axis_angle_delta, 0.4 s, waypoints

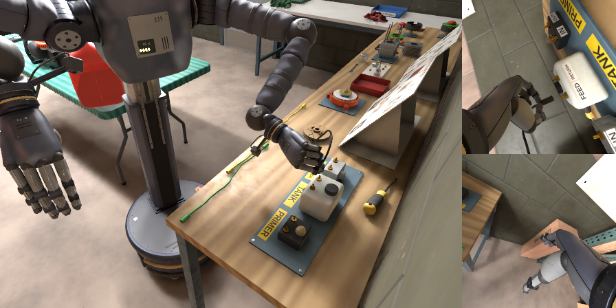R 523 -342 271, 0 0 -100, 100 0 0, 96, tips 15 -12 123, 21 106 124, 4 106 125, -13 107 122, -28 104 102. L 661 219 141, 64 73 -26, -76 65 -3, 0, tips 18 -37 106, 19 -52 109, 7 -45 63, -10 -44 56, -22 -42 51. Base. Camera 977 -294 626, -64 43 -63, 56 83 0

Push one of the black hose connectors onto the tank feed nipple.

right position: 0.0 0.0 0.0
left position: 0.1 0.5 -0.2; rotation: 0.89 -0.16 -0.43 2.1; thumb: 0.0 -0.6 -0.2; index: 0.1 0.6 -0.4; middle: 0.0 0.1 0.0; ring: 0.0 0.0 0.0; little: 0.0 0.0 0.0
